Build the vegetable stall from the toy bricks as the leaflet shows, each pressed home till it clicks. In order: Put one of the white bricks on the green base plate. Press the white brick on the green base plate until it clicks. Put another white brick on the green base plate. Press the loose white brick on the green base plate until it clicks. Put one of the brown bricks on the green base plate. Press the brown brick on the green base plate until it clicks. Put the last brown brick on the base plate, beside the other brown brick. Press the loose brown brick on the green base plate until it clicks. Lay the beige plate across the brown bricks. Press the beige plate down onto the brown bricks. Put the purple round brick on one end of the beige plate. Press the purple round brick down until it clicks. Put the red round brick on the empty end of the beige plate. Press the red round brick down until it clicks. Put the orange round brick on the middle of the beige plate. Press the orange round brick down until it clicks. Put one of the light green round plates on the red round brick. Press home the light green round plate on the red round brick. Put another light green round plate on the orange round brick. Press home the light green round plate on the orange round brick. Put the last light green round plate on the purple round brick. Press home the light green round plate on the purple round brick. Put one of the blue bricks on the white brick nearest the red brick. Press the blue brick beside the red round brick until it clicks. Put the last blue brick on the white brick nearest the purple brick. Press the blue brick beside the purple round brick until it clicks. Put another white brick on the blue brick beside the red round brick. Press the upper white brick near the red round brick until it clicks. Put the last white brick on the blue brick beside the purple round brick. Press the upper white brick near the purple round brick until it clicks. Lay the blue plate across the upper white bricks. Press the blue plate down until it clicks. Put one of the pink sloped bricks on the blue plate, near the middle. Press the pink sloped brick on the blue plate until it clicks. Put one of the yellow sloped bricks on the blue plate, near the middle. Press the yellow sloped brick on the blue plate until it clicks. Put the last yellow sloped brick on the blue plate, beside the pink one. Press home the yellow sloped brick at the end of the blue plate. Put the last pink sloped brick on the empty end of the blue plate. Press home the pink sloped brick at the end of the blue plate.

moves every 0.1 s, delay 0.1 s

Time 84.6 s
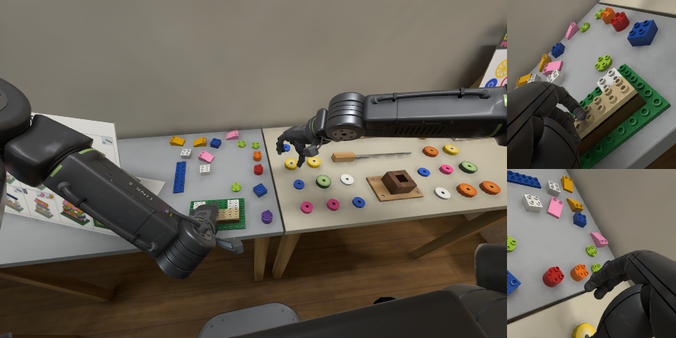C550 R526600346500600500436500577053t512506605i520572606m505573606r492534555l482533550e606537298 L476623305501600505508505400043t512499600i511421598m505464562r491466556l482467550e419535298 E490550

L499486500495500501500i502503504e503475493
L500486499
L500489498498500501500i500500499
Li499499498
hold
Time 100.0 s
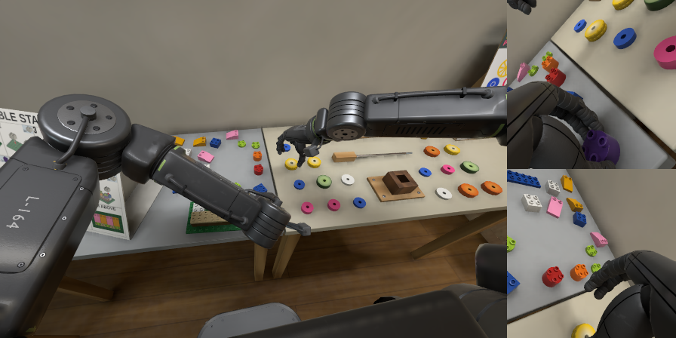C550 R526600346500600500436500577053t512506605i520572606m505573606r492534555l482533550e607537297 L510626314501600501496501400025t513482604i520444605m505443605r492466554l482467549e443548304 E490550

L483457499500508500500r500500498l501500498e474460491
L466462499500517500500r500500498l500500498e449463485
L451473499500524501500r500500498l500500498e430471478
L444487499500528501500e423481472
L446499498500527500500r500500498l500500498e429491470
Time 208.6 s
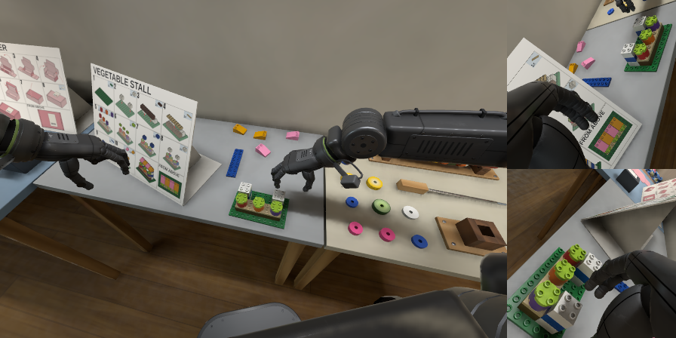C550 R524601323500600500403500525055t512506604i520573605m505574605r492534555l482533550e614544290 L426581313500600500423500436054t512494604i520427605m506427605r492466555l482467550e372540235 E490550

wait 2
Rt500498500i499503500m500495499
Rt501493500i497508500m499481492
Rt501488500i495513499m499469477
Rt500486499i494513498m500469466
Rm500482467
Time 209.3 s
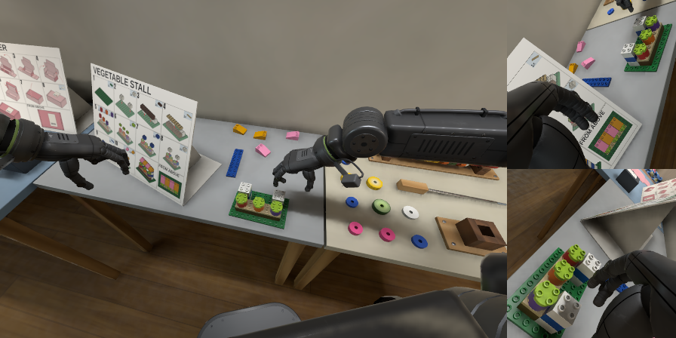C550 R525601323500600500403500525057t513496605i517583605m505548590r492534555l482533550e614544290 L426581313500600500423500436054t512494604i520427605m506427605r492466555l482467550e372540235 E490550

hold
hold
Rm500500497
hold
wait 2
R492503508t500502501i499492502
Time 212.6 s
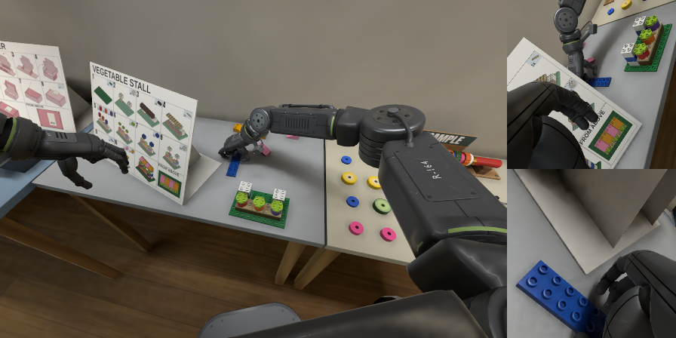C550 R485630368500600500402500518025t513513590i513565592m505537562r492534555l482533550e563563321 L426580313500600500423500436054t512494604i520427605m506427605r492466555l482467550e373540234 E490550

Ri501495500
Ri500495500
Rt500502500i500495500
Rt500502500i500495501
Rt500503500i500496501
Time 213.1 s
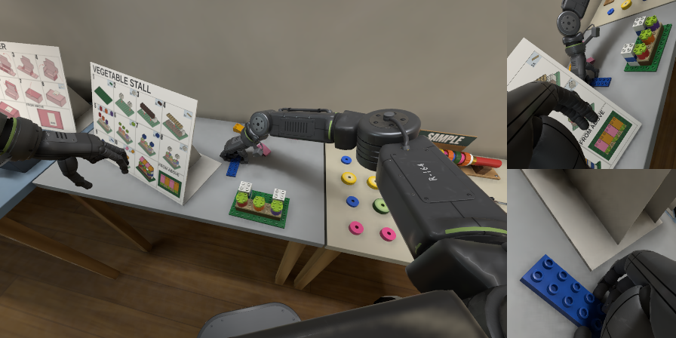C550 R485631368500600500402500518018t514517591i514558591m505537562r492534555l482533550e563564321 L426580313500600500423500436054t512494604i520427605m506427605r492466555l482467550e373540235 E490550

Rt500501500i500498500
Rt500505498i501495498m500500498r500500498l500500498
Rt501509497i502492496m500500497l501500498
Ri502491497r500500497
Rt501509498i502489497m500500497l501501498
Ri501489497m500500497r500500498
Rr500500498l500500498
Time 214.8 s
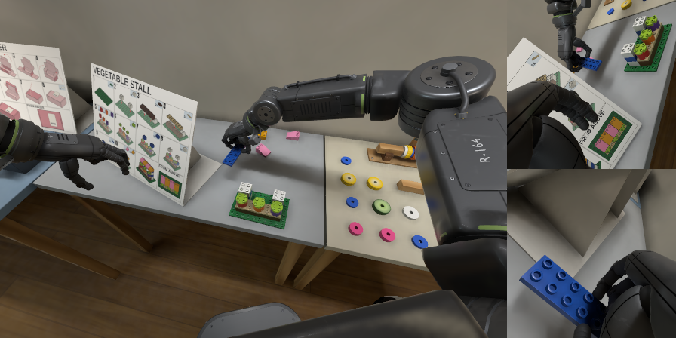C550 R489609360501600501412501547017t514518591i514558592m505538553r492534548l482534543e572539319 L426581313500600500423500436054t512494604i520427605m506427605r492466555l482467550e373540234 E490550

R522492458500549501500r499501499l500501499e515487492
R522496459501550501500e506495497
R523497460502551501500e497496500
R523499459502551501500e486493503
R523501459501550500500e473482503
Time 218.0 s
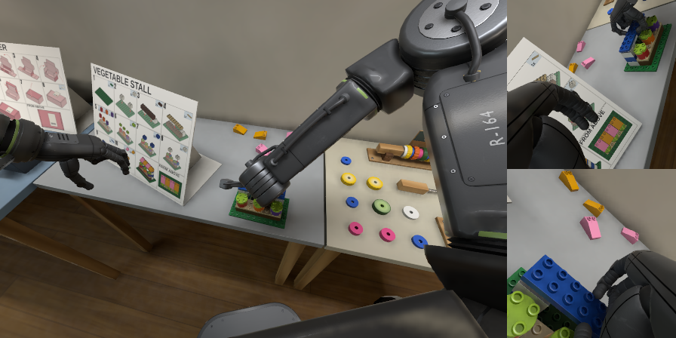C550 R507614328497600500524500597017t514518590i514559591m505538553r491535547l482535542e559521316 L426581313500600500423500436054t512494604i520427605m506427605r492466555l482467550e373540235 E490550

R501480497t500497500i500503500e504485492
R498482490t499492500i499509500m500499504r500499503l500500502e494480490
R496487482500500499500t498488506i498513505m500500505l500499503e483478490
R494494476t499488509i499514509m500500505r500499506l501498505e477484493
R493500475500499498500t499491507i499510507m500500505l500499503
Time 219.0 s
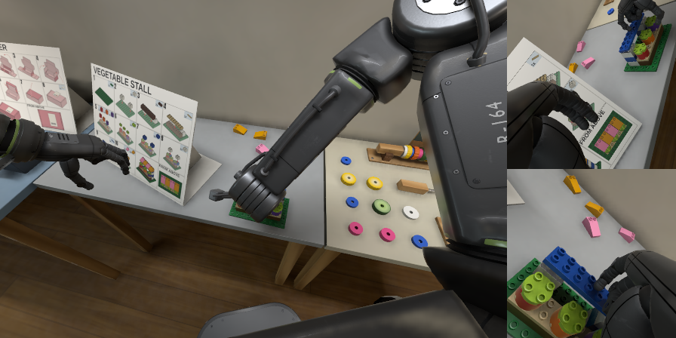C550 R504611319499600501523500597042t513502599i512577600m505536562r491533555l482533549e551516314 L426581313500600500423500436054t512494604i520427605m506427605r492466555l482467550e373540235 E490550

R501513498
R502516499i501499501
R502517500i501498502
R502517500
R502513500i501497504
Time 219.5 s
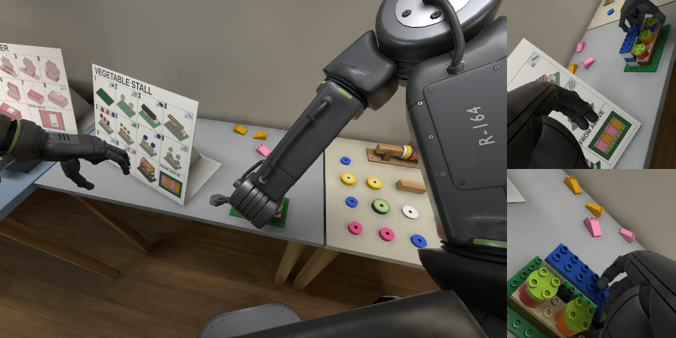C550 R504613320499600504523496597043t513502599i512579597m505536562r491534555l482533550e548518316 L426581314500600500423500436054t512494604i520427605m506427605r492466555l482467550e373540236 E490550

R502506500e502501500
R502498500i502497505
R502490500
R501485499495500500500i502497503
R501485499
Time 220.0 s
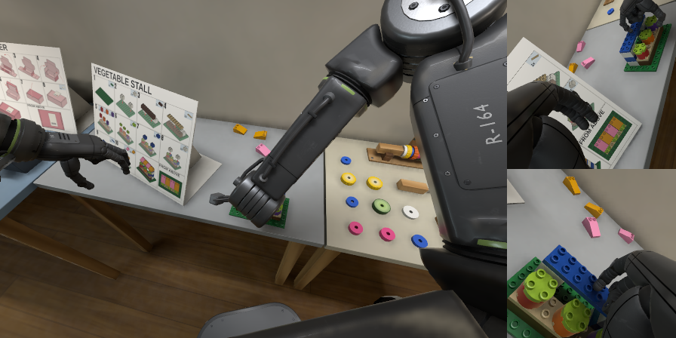C550 R504611319500600502523498597042t513502599i513576602m505536562r491534555l482533550e550515313 L426581314500600500423500436054t512494604i520427605m506427605r492466555l482467550e373540235 E490550

Ri500500499
Ri499502498
hold
hold
hold
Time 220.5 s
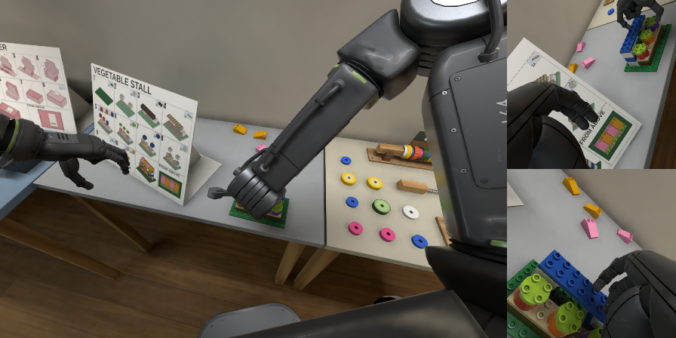C550 R504608319500600500523500597042t513502599i513577600m505536562r491534555l482533550e552514312 L426581313500600500423500436054t512494604i520427605m506427605r492466555l482467550e373540235 E490550

R503490505t500502498i500498497
R506482512t500503500i500498500
R513479527t500507500i500493500m500500499r500500499l501500499e528488491
R521482542t500502499i500499500m499500500r500500501l501500500e535492491
R527489556t500505500i500494499m500500499r500500499e539499494
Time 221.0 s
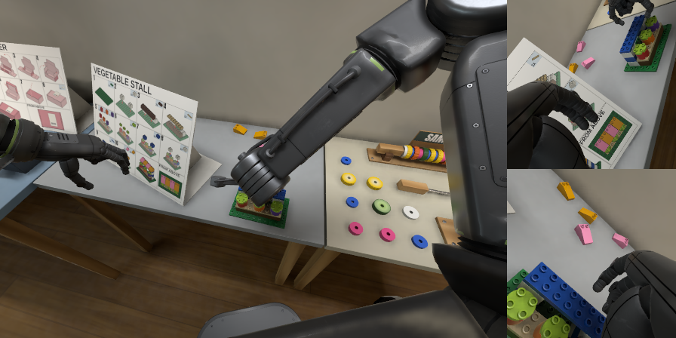C550 R507603325500600500523500597035t513507598i513572600m505536562r492533555l482533549e559511310 L426581313500600500423500436054t512494604i520427605m506427605r492466555l482467550e373540235 E490550

R530493564t501509499i501491498m500500497r500500498l500500498e544512498
R532497569t501512499i501488498l500500498e545523502
R533498570t500495497i500505497m500500501r500500501l500500501e546536506
R535500571t499493500i499506500e543541507
R535500571t500498500i500501499m500500501r500501500l500501500e535542507
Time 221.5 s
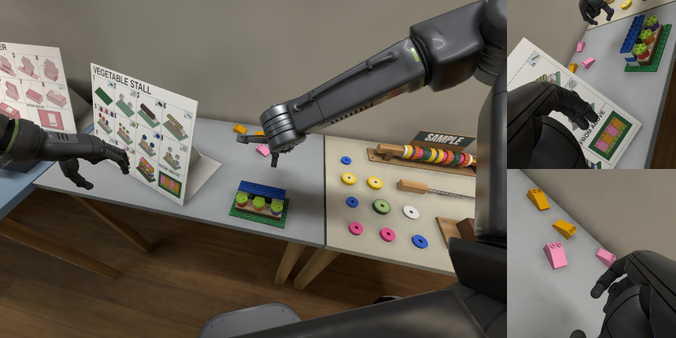C550 R518601352500600499523501597031t513509596i513569597m505536561r492533555l482533549e577519311 L426581313500600500423500436054t512494604i520427605m506427605r492466555l482467550e373540235 E490550

R536500571t499496499i499504499m500500501r500500501l500500501e527540506
R535500572t500496498m500500501e519538506
R535501572r500500501e509535508
R535504571e499530510
R533514567e489526512
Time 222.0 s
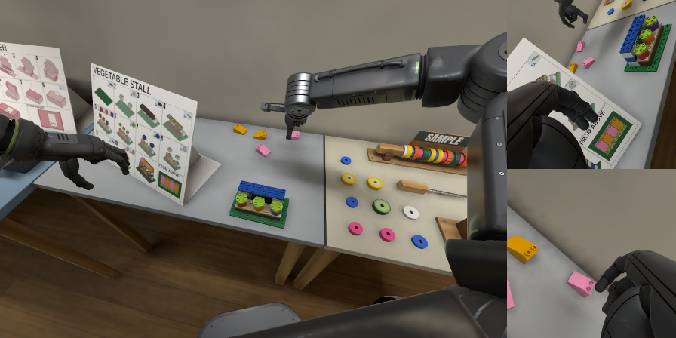C550 R531602380500600499523501597037t513505595i512573596m505536562r492534556l482533550e583533313 L426581313500600500423500436054t512494604i520427605m506427605r492466555l482467550e373540234 E490550

R529525561
R522538547
R515545533
R508544518
R504537508
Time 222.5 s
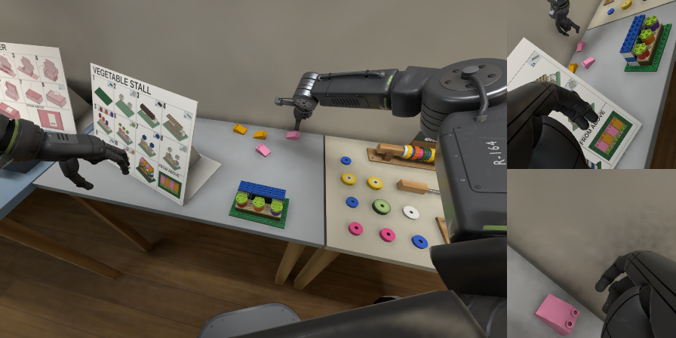C550 R540615398500600499523501597037t513505595i512573596m505536562r492534556l482533550e577544318 L426581313500600500423500436054t512494604i520427605m506427605r492466555l482467550e373540234 E490550

R501524502
hold
hold
hold
hold
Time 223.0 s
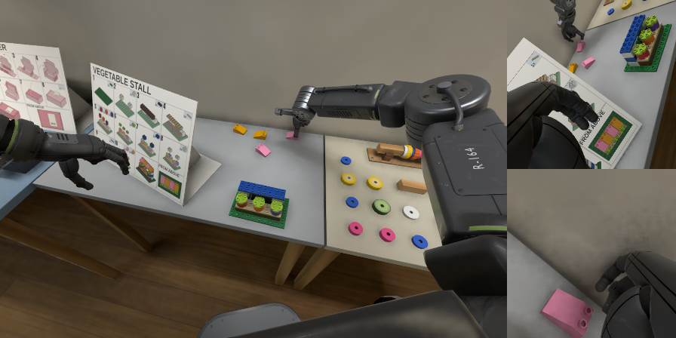C550 R540621399500600500523500597037t513505595i512573596m505536562r492534556l482533550e576548319 L426581313500600500423500436054t512494604i520427605m506427605r492466555l482467550e373540234 E490550

R500500499
R500501499
R500508499500499500500
R500516499e497515502
R500522499e496518502
R500523499e495518502 Le500501502
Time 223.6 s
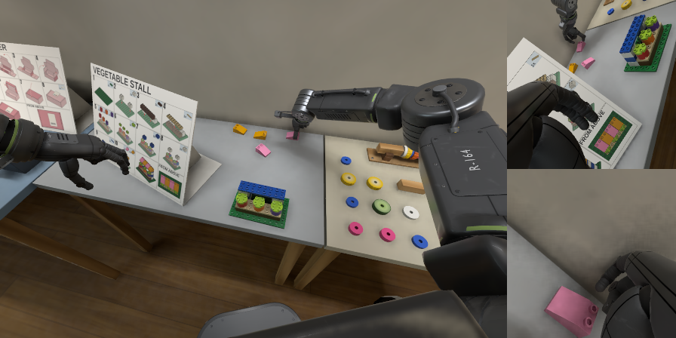C550 R540625399500600500522500597037t513505595i512573596m505536562r492534556l482533550e576551319 L426581313500600500423500436054t512494604i520427605m506427605r492466555l482467550e373540234 E490550

R500517499
R500511499
hold
hold
R501501499
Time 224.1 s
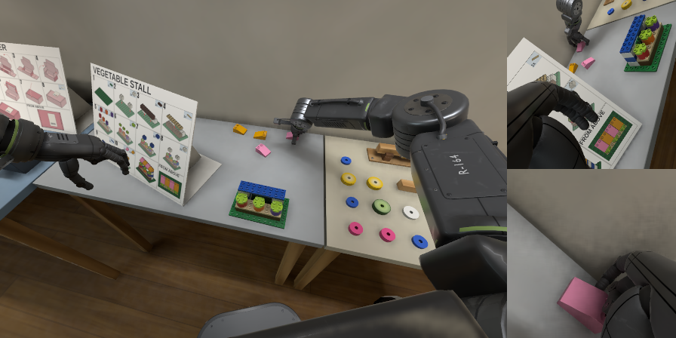C550 R540630399500600500522500598037t513505595i512573596m505536562r492534556l482533550e575554319 L426581313500600500423500436054t512494604i520427605m506427605r492466555l482467550e373540235 E490550

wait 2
Rt500505496i500495496
R501500499
Rt500505496
Rt500505498i500501499
R501501499i500502500
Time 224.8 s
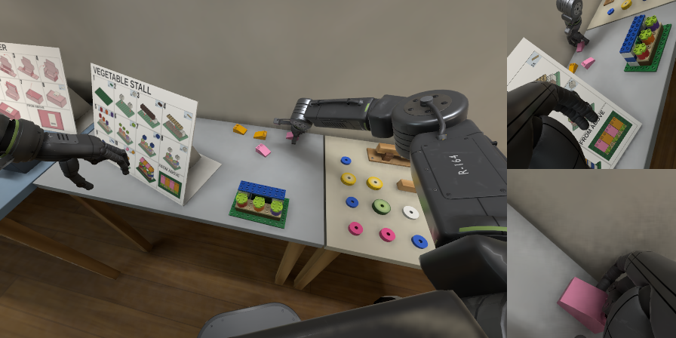C550 R540630399500600500522500598029t513511591i513569592m505536562r492534556l482533550e575554319 L426581313500600500423500436054t512494604i520427605m506427605r492466555l482467550e373540235 E490550

R501502499t501505500
Rt501504500
hold
Rt500502500
hold
Rt500499500
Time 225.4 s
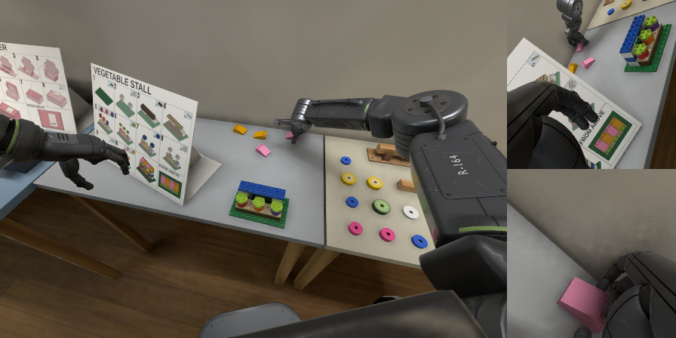C550 R540630399500600500522500598024t513516590i513569593m505536562r492534556l482533550e575554320 L426581313500600500423500436054t512494604i520427605m506427605r492466555l482467550e373540235 E490550

Ri501498500l500500499
Rt500503499i501493498m500500498r500500498l500500498
Rt500507498i501489497m500500497l501500498
Rt500508498r500500497l501500498
Rt501508498i501491497m500500497l501500498
R500499498t501507499i501493498r500500498
R500489498t501508499i501492498m500500497r500500498l500500498
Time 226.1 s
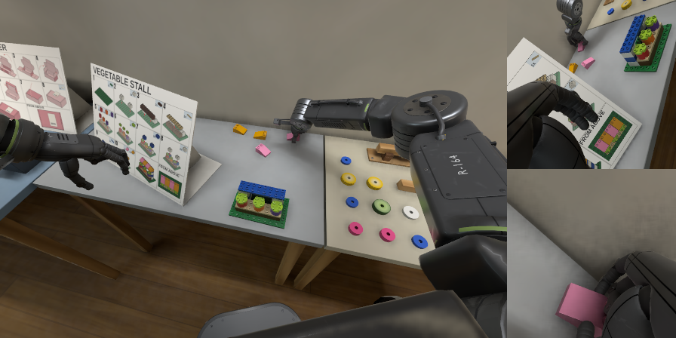C550 R540630399500600500522500598016t514521589i514562591m505537558r492534552l483533547e575554319 L426581313500600500423500436054t512494604i520427605m506427605r492466555l482467550e373540235 E490550

R500476498t501508498r500500498l500500498
R500459496500498500500t501508497i502491497m500500498r500500498
R498446491500495500500i502490497m500500498r500500498l500501498
R494440481500489500500t500508497m500500498r500500498e524466488
R489440468500482500500e531466483
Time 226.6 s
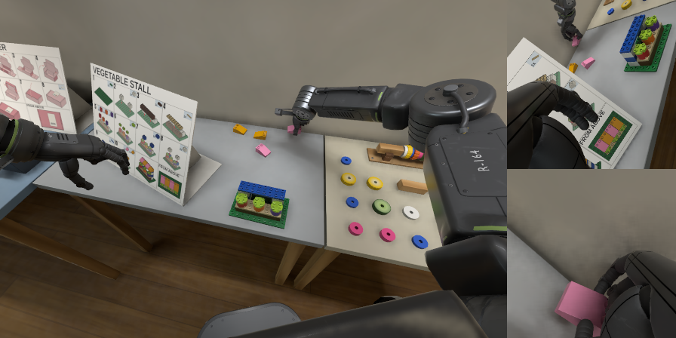C550 R539615397500600500518500598015t514522590i514562591m505537554r492534549l482534544e580546317 L426581313500600500423500436054t512494604i520427605m506427605r492466555l482467550e372540234 E490550

R483452453500473500500e537470478
R479467441500465500500t500509497m500501499r500501499l500501499e540479475
R476482432499460500500
R474491428499457500500
R473496426499456500500
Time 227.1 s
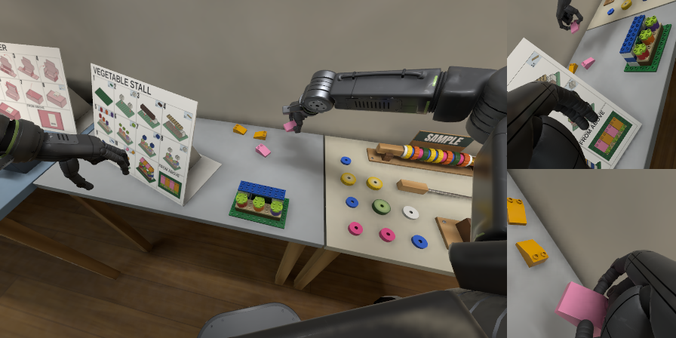C550 R532603379501600501480499598015t514522590i514562591m505538553r492534548l482535543e592538310 L426581313500600500423500436054t512494604i520427605m506427605r492466555l482467550e372540235 E490550

R472499425499455501500r500501499e527500479
R472500425499455501500e522500482
R472500425499455501500e516500486
R472501425499455500500e512501490
R473502426499456500500e505501495
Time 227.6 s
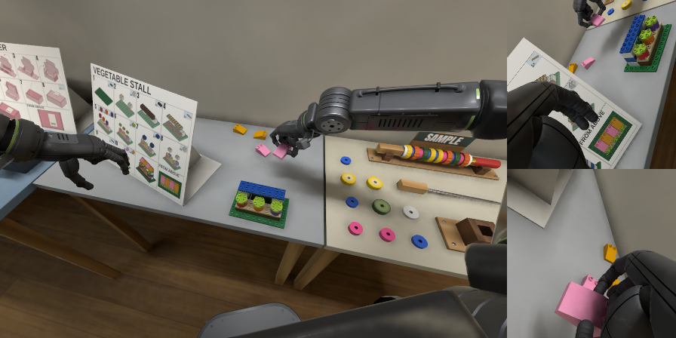C550 R520602347501600501424500565015t514522590i514562591m505538553r492535547l482535543e603538301 L426581313500600500423500436054t512494604i520427605m506427605r492466555l482467550e372540235 E490550

R475507432499459500500e500502500
R479513441499465501500e498504503
R485519457499475501500
R491522473499485501500
R496517487
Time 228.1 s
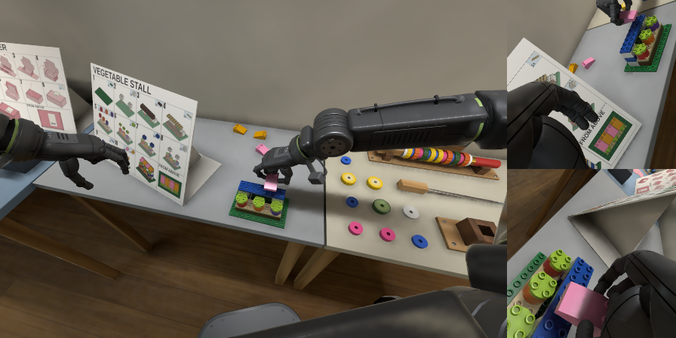C550 R513607327500600501404500528015t514522590i514562591m505538553r492535547l482535543e603540302 L426581313500600500423500436054t512494604i520427605m506427605r492466555l482467550e372540235 E490550

hold
hold
R500501498499499500500
hold
hold
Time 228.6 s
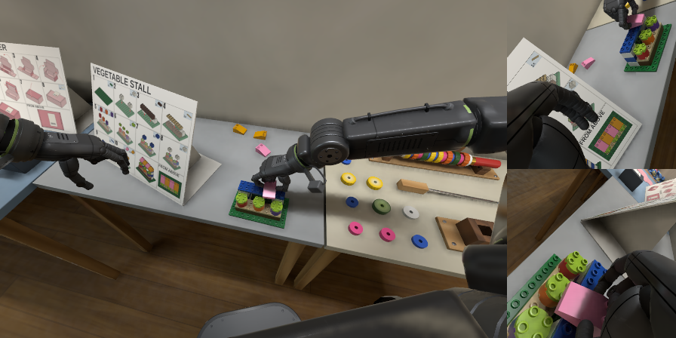C550 R512609325500600500403500525015t514522590i514562591m505538553r492535547l482535543e603541302 L426581313500600500423500436054t512494604i520427605m506427605r492466555l482467550e372540235 E490550

R501500499500500500500
R500500499500501500500
R499500499500507498500
R497500500500513497500
R497500500501512497500
hold
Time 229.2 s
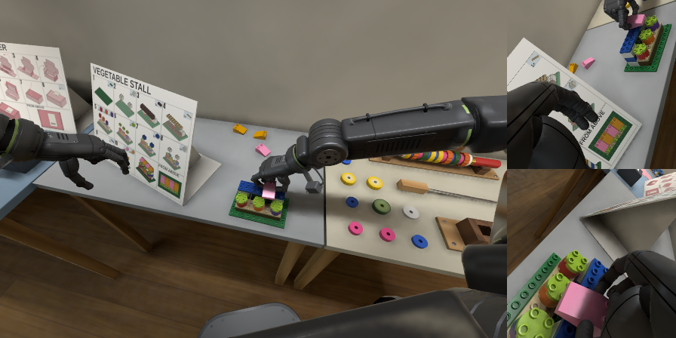C550 R512610325502600499405502532015t514522590i514562591m505538553r492535547l482535543e601540304 L426581313500600500423500436054t512494604i520427605m506427605r492466555l482467550e372540235 E490550

R499500500
R500501500
R500502499500501500500
R500503499
R500504499
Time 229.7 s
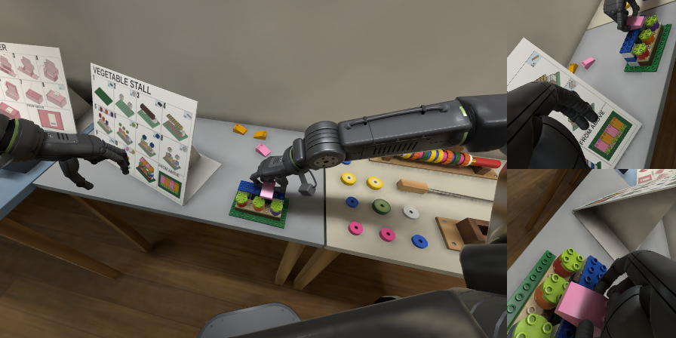C550 R511610326503600500407503537015t514522590i514562591m505538553r492535547l482535543e601541304 L426581313500600500423500436054t512494604i520427605m506427605r492466555l482467550e372540235 E490550

hold
R501502499
hold
hold
R501499500
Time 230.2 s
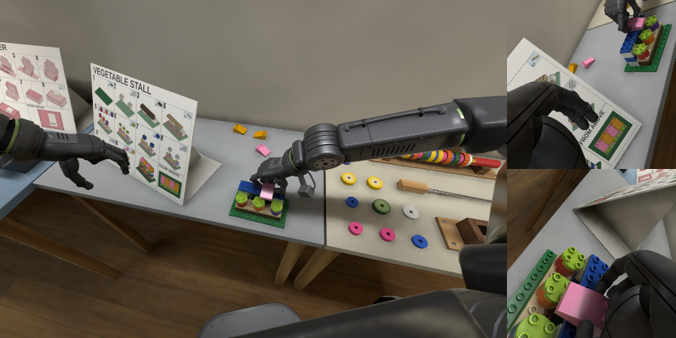C550 R511611326503600500407503537015t514522590i514562591m505538553r492535547l482535543e601541304 L426581313500600500423500436054t512494604i520427605m506427605r492466555l482467550e372540235 E490550

R501497499
R500496499500499501500
R499497499501499501500
R499499499
R500501499
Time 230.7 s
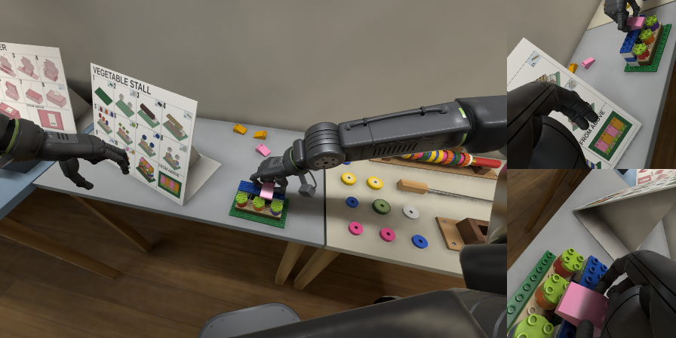C550 R511610326502600500407502536015t514522590i514562591m505538553r492535547l482535543e601541304 L426581313500600500423500436054t512494604i520427605m506427605r492466555l482467550e372540235 E490550

R500503499
R500504499
R500504499
R501503499
R501503499
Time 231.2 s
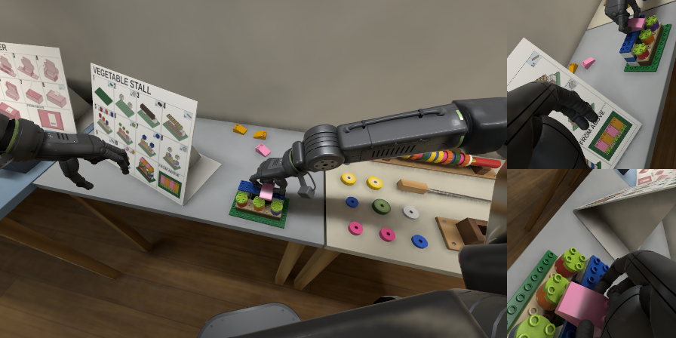C550 R511611326502600501407502536015t514522590i514562591m505538553r492535547l482535543e601542304 L426581313500600500423500436054t512494604i520427605m506427605r492466555l482467550e372540235 E490550

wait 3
R501500499t500505499i500495499
R501498499t500500501i500499500
R501493499t500499500i500501500
R501488499t500498500i500502500
R501482499t500498500i500502500
R502479499t500497500i500503500e503486495
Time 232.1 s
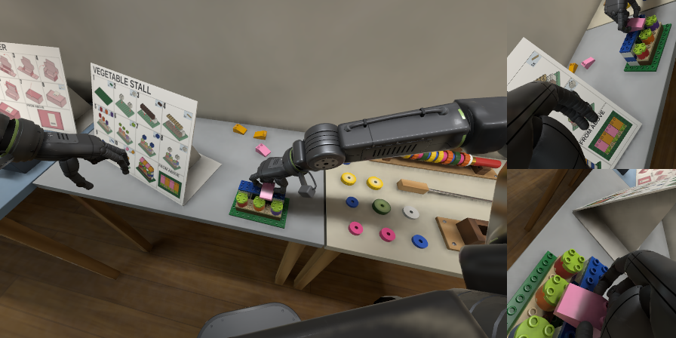C550 R511609326502600501407502536018t514521590i514564591m505538553r492535547l482535543e601540303 L426581313500600500423500436054t512494604i520427605m506427605r492466555l482467550e372540235 E490550

R508480498t499491502i499508503m500499504r500500501l500499503e507489491
R514483497500500501500t499486508i499513510m500499506r500499505
R521490495t499486508i499508507m500499507l501498503
R523497494i499505505m500500505l500499504
R519504495t500494503i500501501m500500504
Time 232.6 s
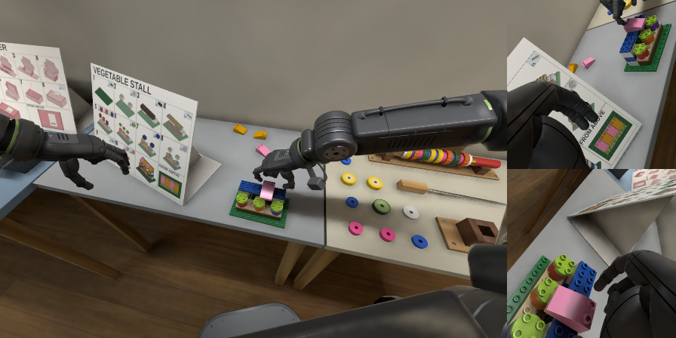C550 R514603325502600501407501536036t513508597i513576600m505536558r492534551l482534546e605538300 L426581313500600500423500436054t512494604i520427605m506427605r492466555l482467550e373540235 E490550

R512509497r500500502l500500503
R506512498
R503512499
R501512499r500500502
R501512499
